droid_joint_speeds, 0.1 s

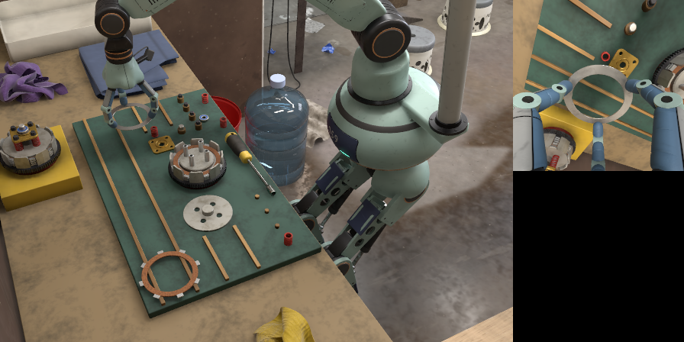R joints 15 36 73 3 61 -105, 565 -151 122, 0 0 -100, 2 100 0, 88, tips 0 -51 146, 46 26 147, -46 26 146. Torso joints 228. Base. Camera 785 989 940, -33 -67 -67, -90 44 0

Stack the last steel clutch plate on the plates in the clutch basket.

[-0.30, -0.42, 0.78, -0.05, -0.37, 0.31, 0.48, 0.000, 0.000, 0.000, 0.000, 0.000, 0.000, 0.000, 0.000, 0.000, 0.000, 0.000, 0.000, 0.00]
